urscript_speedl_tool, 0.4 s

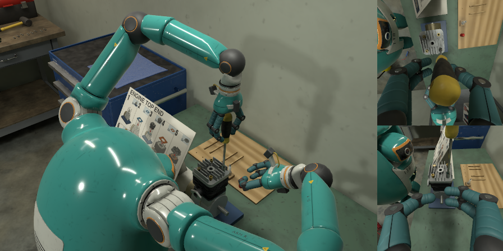R 172 730 728, -59 56 58, 71 1 70, 16, tips 0 -17 129, 12 16 130, -12 16 131. L 115 642 822, 1 100 1, 86 -1 51, 32, tips 0 25 145, 12 -24 147, -12 -23 146. Base. Camera 1017, 0 60 80, 100 0 0

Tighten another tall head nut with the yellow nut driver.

speedl(in_tool([0.000, 0.000, 0.000, 0.00, 0.00, 0.00]), a=5) # right
rq_move(223) # right
set_thumb([0.000, 0.000, 0.000]) # right
set_index([0.000, 0.000, 0.000]) # right
set_middle([0.000, 0.000, 0.000]) # right
speedl(in_tool([-0.006, 0.001, 0.000, -0.01, -0.02, -2.07]), a=5) # left
rq_move(210) # left
set_thumb([0.000, -0.010, 0.000]) # left
set_index([0.000, 0.015, 0.000]) # left
set_middle([0.000, 0.009, 0.001]) # left
set_base([0.000, 0.000, 0.000])
